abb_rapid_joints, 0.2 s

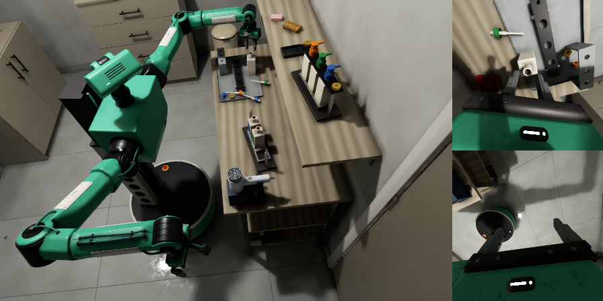R joints 18 116 -7 105 117 -95 10, 403 -563 331, 0 0 -100, 0 -100 0, 110. L joints 122 79 -117 82 -85 95 73, 523 651 195, 0 -1 -100, -95 32 0, 38. Torso joints 527. Base. Camera 650 -773 1250, -15 55 -82, 99 11 -10
T_ROB_R: MoveAbsJ [17.9,116.4,-7.4,104.5,117.5,-94.7,9.8], vmax, fine, tool0;
T_ROB_R: g_MoveTo 110.0;
T_ROB_L: MoveAbsJ [121.9,79.5,-116.6,81.7,-84.6,95.4,72.6], vmax, fine, tool0;
T_ROB_L: g_MoveTo 38.3;
Set_torso [526.9];
Set_base [0.0,0.0,0.0];

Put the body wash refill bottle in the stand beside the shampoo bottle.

T_ROB_L: MoveAbsJ [122.9,79.4,-117.9,80.7,-84.8,95.0,71.5], vmax, fine, tool0;
Set_base [-0.1,0.2,0.0];
